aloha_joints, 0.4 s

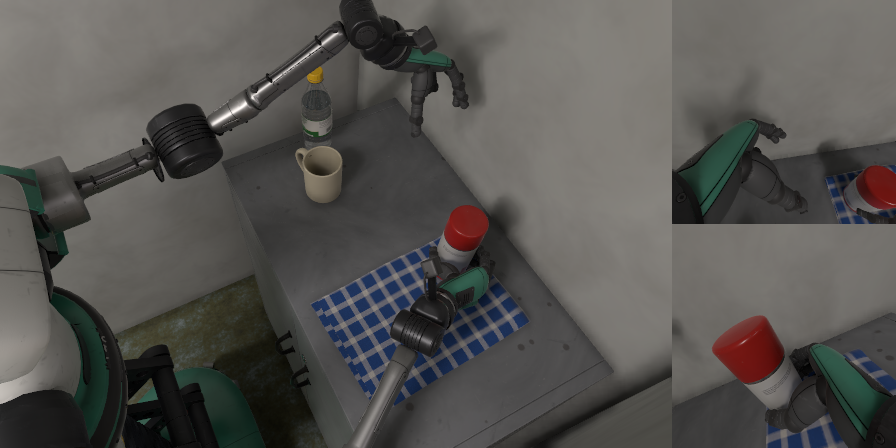R joints 50 23 -41 80 -149 35 -94, 704 -39 70, 37 81 -46, 91 -42 0, 58, tips 15 8 124, 21 79 125, 4 81 125, -12 80 122, -27 76 109. L joints 89 7 -24 47 32 -83 37, 730 121 262, 7 -41 -91, -97 -23 3, 92, tips 15 7 124, 24 -100 126, 6 -100 126, -10 -40 66, -21 -39 59. Torso joints 260. Camera 302 -345 879, 24 48 -84, 89 -45 0
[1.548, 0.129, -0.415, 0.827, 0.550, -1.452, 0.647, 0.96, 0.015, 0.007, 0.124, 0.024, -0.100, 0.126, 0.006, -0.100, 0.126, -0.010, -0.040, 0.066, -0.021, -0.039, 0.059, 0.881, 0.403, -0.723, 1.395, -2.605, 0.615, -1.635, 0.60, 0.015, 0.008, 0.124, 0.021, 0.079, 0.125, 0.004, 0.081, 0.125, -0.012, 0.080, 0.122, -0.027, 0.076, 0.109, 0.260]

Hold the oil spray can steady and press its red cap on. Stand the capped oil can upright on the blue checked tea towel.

[1.547, 0.129, -0.415, 0.828, 0.550, -1.452, 0.647, 0.96, 0.015, 0.006, 0.124, 0.024, -0.099, 0.126, 0.006, -0.100, 0.126, -0.010, -0.040, 0.066, -0.021, -0.039, 0.059, 0.876, 0.401, -0.727, 1.384, -2.604, 0.601, -1.640, 0.45, 0.017, 0.029, 0.122, 0.020, 0.069, 0.124, 0.004, 0.074, 0.124, -0.012, 0.077, 0.122, -0.027, 0.076, 0.109, 0.260]
